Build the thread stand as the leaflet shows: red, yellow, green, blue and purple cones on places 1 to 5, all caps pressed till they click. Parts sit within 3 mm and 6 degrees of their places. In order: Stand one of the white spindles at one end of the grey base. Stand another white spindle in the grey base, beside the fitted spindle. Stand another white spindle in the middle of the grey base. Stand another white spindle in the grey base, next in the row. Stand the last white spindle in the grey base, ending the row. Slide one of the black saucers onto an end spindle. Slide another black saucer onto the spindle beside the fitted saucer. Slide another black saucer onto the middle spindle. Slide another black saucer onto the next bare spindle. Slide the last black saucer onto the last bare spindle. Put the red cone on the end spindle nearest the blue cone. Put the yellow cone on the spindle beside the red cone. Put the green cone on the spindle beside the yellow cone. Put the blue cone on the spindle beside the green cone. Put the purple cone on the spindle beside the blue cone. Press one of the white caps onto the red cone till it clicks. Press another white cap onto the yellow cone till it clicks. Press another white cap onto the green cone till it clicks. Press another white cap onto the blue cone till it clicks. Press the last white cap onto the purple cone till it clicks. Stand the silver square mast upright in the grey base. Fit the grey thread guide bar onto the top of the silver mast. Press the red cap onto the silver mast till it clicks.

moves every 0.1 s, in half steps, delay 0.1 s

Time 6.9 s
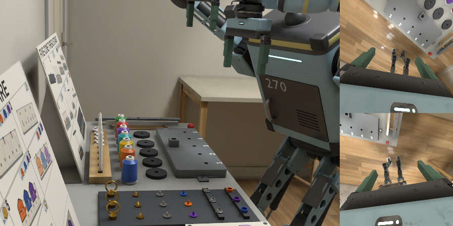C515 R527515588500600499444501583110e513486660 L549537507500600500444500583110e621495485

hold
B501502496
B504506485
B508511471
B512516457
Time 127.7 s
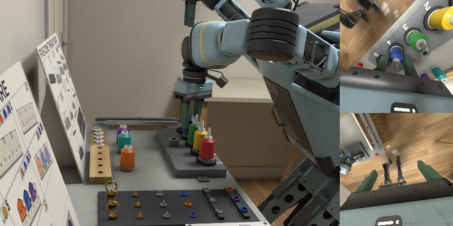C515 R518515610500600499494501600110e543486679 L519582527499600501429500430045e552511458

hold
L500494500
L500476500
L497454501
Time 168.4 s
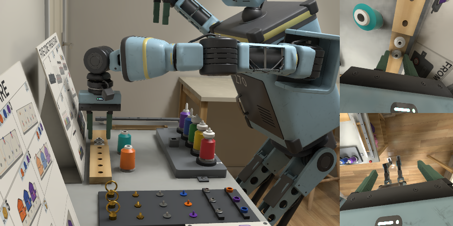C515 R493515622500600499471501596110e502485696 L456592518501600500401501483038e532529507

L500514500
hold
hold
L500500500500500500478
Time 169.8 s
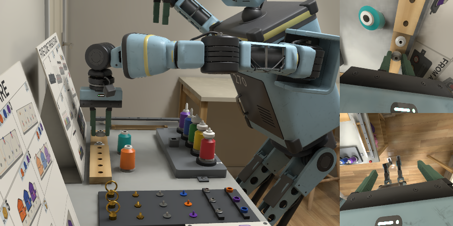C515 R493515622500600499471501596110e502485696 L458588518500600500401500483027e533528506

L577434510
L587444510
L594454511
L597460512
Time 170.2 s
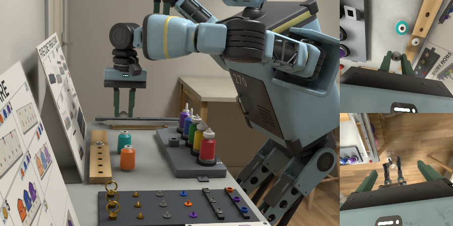C515 R493515622500600499471501596110e502485696 L475574521500600500401499483027e545518494

L598462515
L597462512e566478459
L597462512e566480464
L597464512e565486467
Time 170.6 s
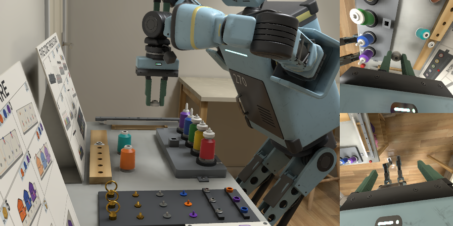C515 R493515622500600499471501596110e502485696 L496566524499600500401499483027e559513483

L593466512e560490472
L580468511e554490478
L560478509
L539486506
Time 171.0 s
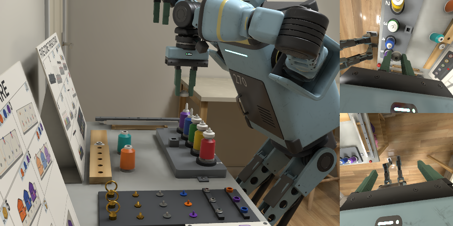C515 R493515622500600499471501596110e502486696 L515559526499600500401499483027e572510477

L523492503
L514494502500500500500
hold
hold
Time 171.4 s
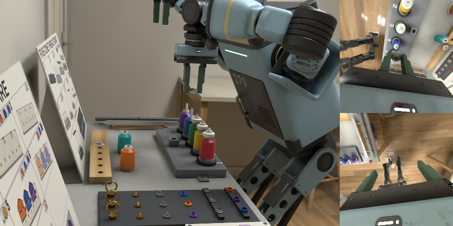C515 R493515622500600499471501596110e502486696 L519557527500600500401500483027e576510476

hold
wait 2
L501520498
L501540498
L501548498502500501500
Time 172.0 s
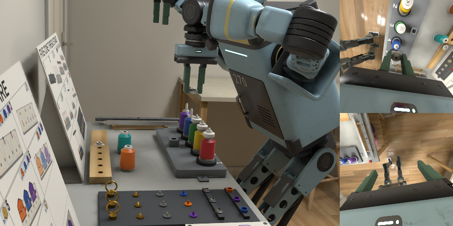C515 R493515622500600499471501596110e502486696 L519559527500600500401500483027e576511476

L498544499
L500536500
L500528500
L500524500e503502497
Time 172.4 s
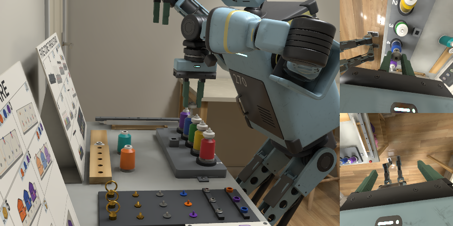C515 R493515622500600499471501596110e502486696 L519568527500600501401500483027e576515475

L500522500
L500518500
L500516500
L500514500
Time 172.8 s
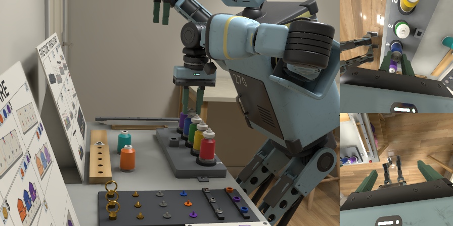C515 R493515622500600499471501596110e502486696 L519573527500600501401500483027e576516474

L500516500
hold
hold
L501508498
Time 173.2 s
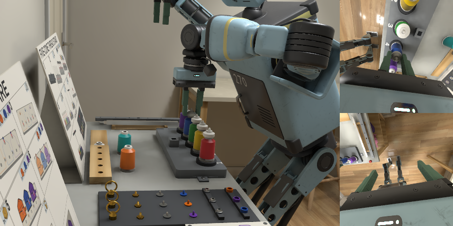C515 R493515622500600499471501596110e502486696 L519574527499600501401499483027e576516474

L501502498500500500511
hold
hold
hold
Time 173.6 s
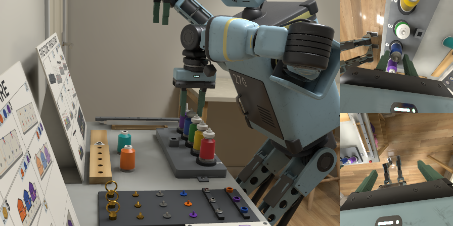C515 R493515622500600499471501596110e502486696 L519574527499600501401500483038e576517474

L500494500
L500476500
L494456499
L466456492
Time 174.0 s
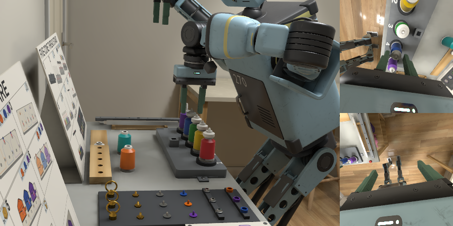C515 R493515622500600499471501596110e502486696 L519570527499600501401499483038e577516474

L436468483
L416490478e450490524
L408512477e444494528
L406522476e441506529
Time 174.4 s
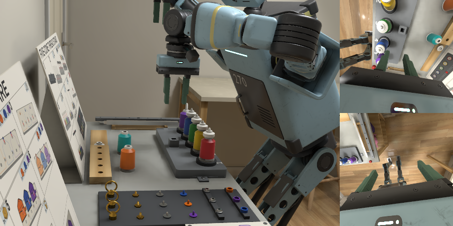C515 R493515622500600499471501596110e502486696 L505565523500600501401500483038e570513478

L405526473e440508532
L405526473
L404526475
L404526475
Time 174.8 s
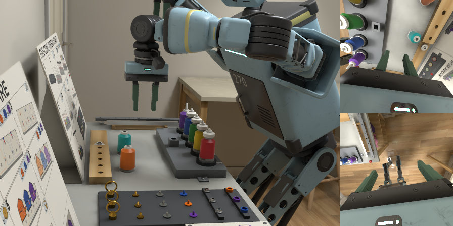C515 R493515622500600499471501596110e502485696 L484570517500600501401500483038e556514485

L406526476
L414524477497500501500
L424522480
L444518484
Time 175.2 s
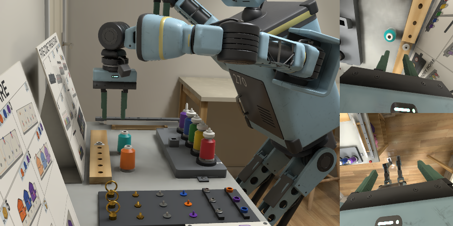C515 R493515622500600499471501596110e502486696 L464575512500600500401500483038e542519496

L467514490
L483512495
L490512498
hold
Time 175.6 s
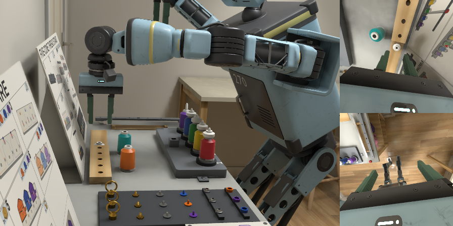C515 R493515622500600499471501596110e502486696 L458579510500600500401500483038e534523505

hold
hold
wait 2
L501520498
L502542496501498498500
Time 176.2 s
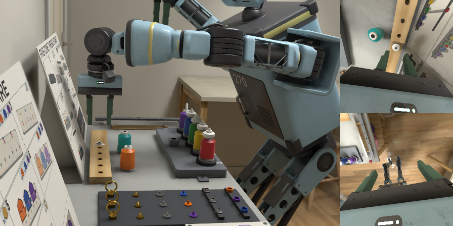C515 R493515622500600499471501596110e502486696 L457579510500600500401500483038e534523505

L501556498
L500556500
L500544500
L500530500
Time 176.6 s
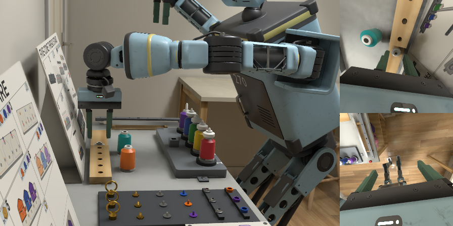C515 R493515622500600499471501596110e502486696 L458590509501600500402501482038e534529504

L500520500
L500512500
L500506500
hold
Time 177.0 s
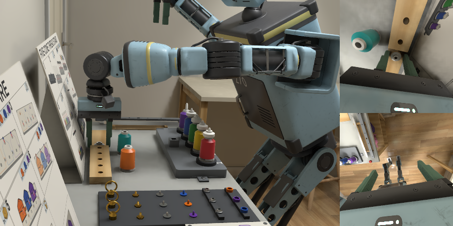C515 R493515622500600499471501596110e502486696 L458595509501600500402501482038e534531505

hold
L500498500500500500478
hold
L500500500
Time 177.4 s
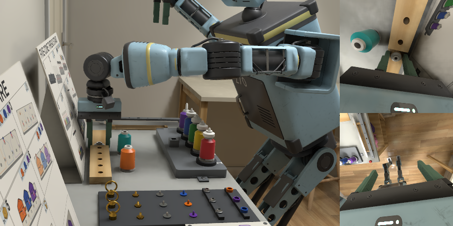C515 R493515622500600499471501596110e502486696 L458595509501600500402501482028e534531505

hold
L500496500
L500476500
L502452501
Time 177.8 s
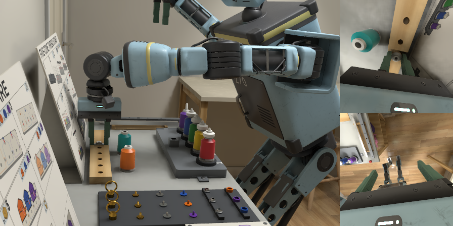C515 R493515622500600499471501596110e502486696 L458594509501600500402501482027e534531505

L507428503
L516416509e514448489
L540426524
L567448536
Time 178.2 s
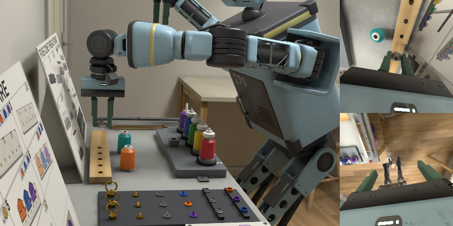C515 R493515622500600499471501596110e502486696 L460578511500600500402500482027e536523503

L582462543
L587468545
L586470547
L586472549
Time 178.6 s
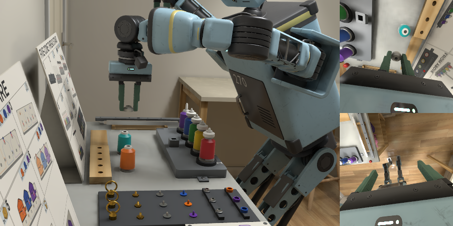C515 R493515622500600499471501596110e502486696 L478570520500600500402500482027e547516492

L586472549e545476472
L586472547e540476478
L586472547e537480481
L585472546e532480486
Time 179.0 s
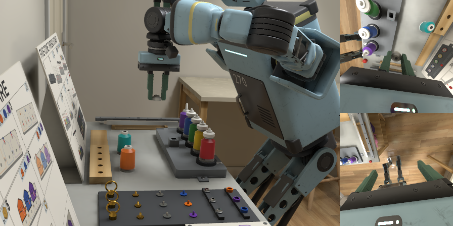C515 R493515622500600499471501596110e502486696 L497564531500600500402500482027e557511485

L577472543
L568478539
L549484528
L531490518
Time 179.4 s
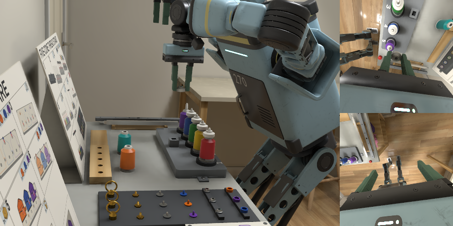C515 R493515622500600499471501596110e502486696 L513558540500600500402500482027e564507483

L519494511
L512496507
hold
hold
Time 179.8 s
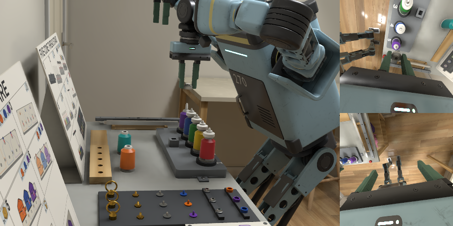C515 R493515622500600499471501596110e502486696 L517557542500600500402500482027e565506482

L500500500
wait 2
L500518500
L500538500499500502500
L503548499
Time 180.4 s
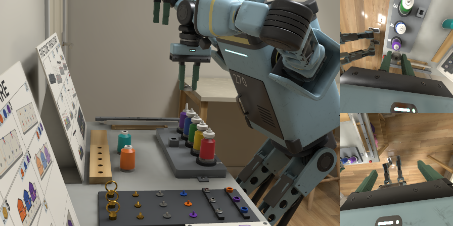C515 R493515622500600499471501596110e502486696 L517560542500600500402500482027e565507482

L503546499e501514494
L501536498502500501500
L500526500
L500524500
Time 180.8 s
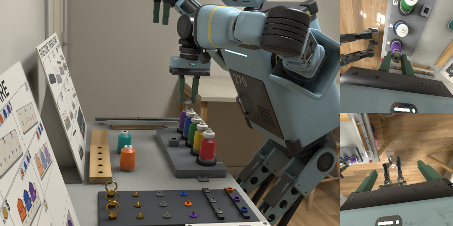C515 R493515622500600499471501596110e502486696 L517569542500600501402500482027e564510481

L500522500
L500518500
L500516500
L500514500
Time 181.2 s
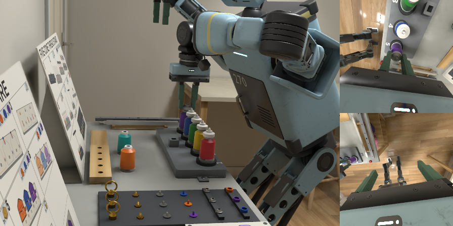C515 R493515622500600499471501596110e502486696 L517573542499600501402500482027e564513481

L500514500
hold
L501514498
hold
hold
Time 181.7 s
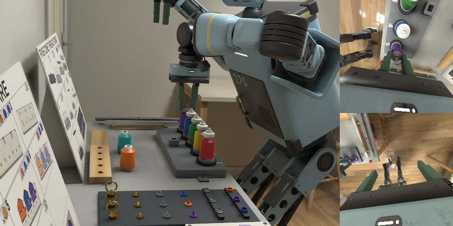C515 R493515622500600499471501596110e502486696 L517573542499600501402499482027e564513481

L501510498
L501506498
L501504498
L501500498500500500511
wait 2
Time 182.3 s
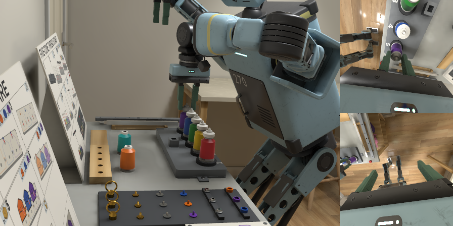C515 R493515622500600499471501596110e502486696 L517573542499600501402500482036e564513481

hold
L500496500
L499476502
L497454503500504500500
L489456510506516496500
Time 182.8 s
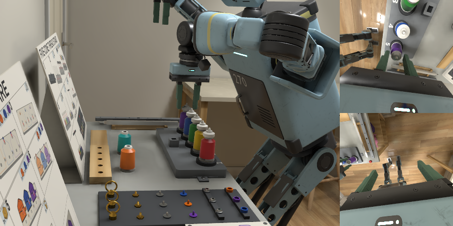C515 R493515622500600499471501596110e502486696 L517571542499600501402499482038e564512481

L482470516512526492500e486490511
L479486517513530490500
L479496517514532489500
L479502517514532489500
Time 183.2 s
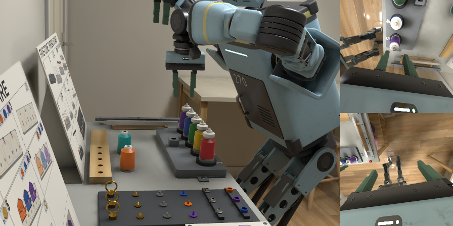C515 R493515622500600499471501596110e502485696 L513564545504600507400505499038e561510483

L479502519515532491490
L478506521515532491500
L476510520513532490500
L479512517513530490500
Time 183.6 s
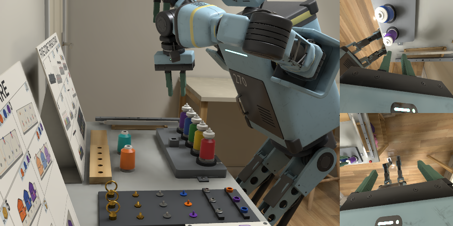C515 R493515622500600499471501596110e502485696 L509565549515598516404511524028e555514486

L485512515514530489500
L484516512513532490500
L482518516515532491500e467518525
L481518518515530491500e468516528
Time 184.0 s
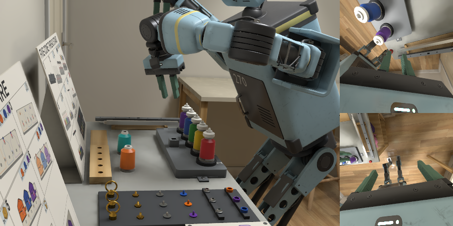C515 R493515622500600499471501596110e502485696 L505567552527594520413515548028e548519491

L480518515513530490500
L480520515513532490500
L480520515513532490500
L480518515513532490500
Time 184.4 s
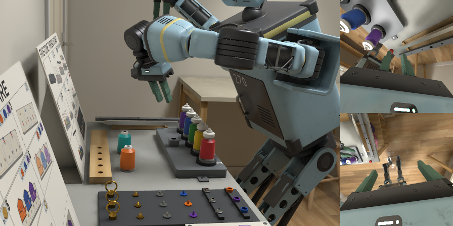C515 R493515622500600499471501596110e502485696 L500572556541589522431514571028e538525499

L481518513513530490500
L481520513513530490500
L481520513515532491500e468512547
L480520515515532491500e468502554
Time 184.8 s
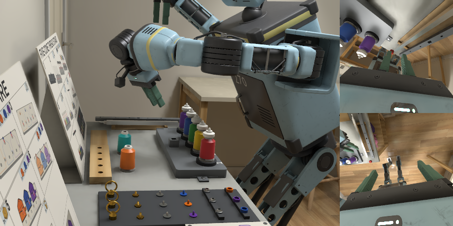C515 R493515622500600499471501596110e502485696 L496576559551584521448511585028e533529506

L479518513513532490500e470498559
L479516513513530490500e470500563
L482516512510526491500e476502559
L488512508507520494500e482500547
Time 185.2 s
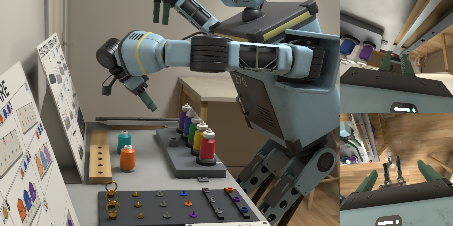C515 R493515622500600499471501596110e502486696 L491580562562577516471504596028e526529519

L493508506505514498500e490500528
L495504502503508499500e495502517
L497504501503504499500
hold
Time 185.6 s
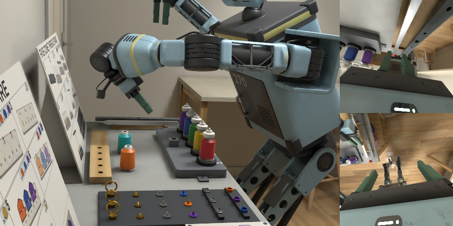C515 R493515622500600499471501596110e502485696 L489581563565575512482500598028e523530526

hold
hold
hold
hold
L496522498
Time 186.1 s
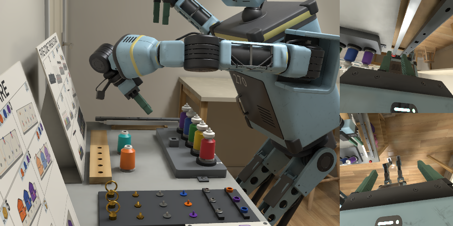C515 R493515622500600499471501596110e502486696 L489582563566574512483500598028e523530527

L496544498498502499500
L498546499
L498534499
L501524498
